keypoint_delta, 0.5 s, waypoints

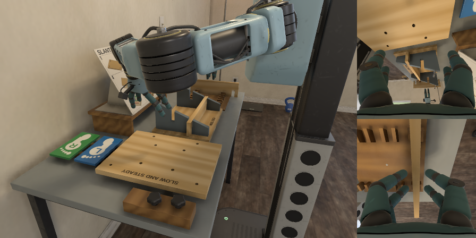R 211 370 1454, 0 100 0, 32 0 95, 32, tips 18 -24 131, 19 24 131, -19 24 131, -19 -24 131. L -98 293 746, 23 91 35, -83 0 56, 112, tips 19 66 131, 19 -66 131, -19 -66 131, -19 66 131. Base. Camera 499, 0 42 91, 100 0 0

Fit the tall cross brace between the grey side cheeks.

R501536500497500494500501502t500501500i500500500m500500500r500500500 L500500500
